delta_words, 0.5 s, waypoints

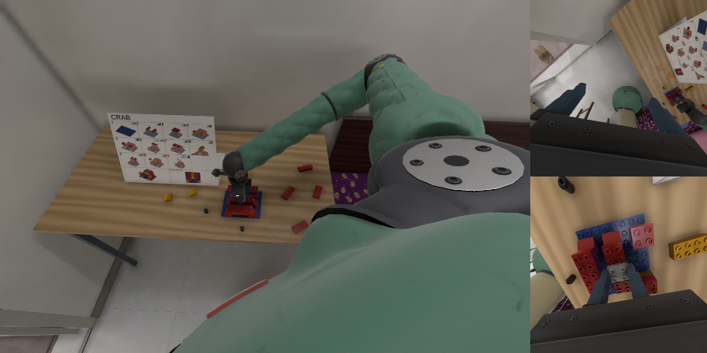R -92 773 445, 0 100 0, 6 0 100, 31. L -673 236 244, 0 100 0, 78 0 63, 110. Head -39 54. Camera 1551, 0 82 58, 100 -1 0

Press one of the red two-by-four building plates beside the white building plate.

R right 1 up 4 tipaway 0 open 15 L right 0 tipaway 0 E500500
